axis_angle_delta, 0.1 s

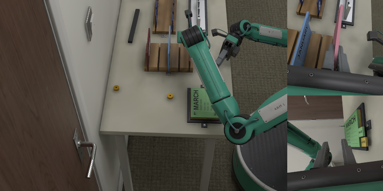R 441 -5 99, 51 85 -16, 7 -22 -97, 26. L 549 -98 162, 0 -73 -68, -100 1 0, 6. Base. Camera 606 1166 1345, 8 -62 -78, -100 -6 -5

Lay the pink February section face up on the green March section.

right position: -0.2 -1.0 1.6; rotation: 0.00 -0.98 0.19 8.1
left position: -0.2 0.6 5.1; rotation: -0.42 0.91 0.00 1.2; gripper: 0.0
base: 0.0 0.0 0.0
